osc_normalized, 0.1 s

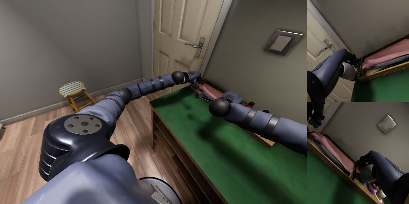R 663 19 79, 51 -16 -84, 85 -5 52, 14, tips 15 32 124, 21 61 125, 4 62 125, -12 62 122, -28 63 109. L 734 223 77, 50 -15 -85, -85 11 -52, 14, tips 15 -32 124, 21 -61 125, 4 -61 125, -13 -62 122, -27 -63 109. Base. Camera 110 55 488, 52 47 -72, 67 -74 0

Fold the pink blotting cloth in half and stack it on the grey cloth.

[-0.008, 0.002, 0.007, 0.000, 0.000, 0.000, 0.69, 0.000, 0.000, 0.000, 0.000, 0.000, 0.000, 0.000, 0.000, 0.000, 0.000, 0.000, 0.000, 0.000, 0.000, 0.000, -0.004, 0.002, 0.007, 0.000, 0.000, 0.000, 0.69, 0.000, 0.000, 0.000, 0.000, 0.000, 0.000, 0.000, 0.000, 0.000, 0.000, 0.000, 0.000, 0.000, 0.000, 0.000, 0.000, 0.000, 0.000]
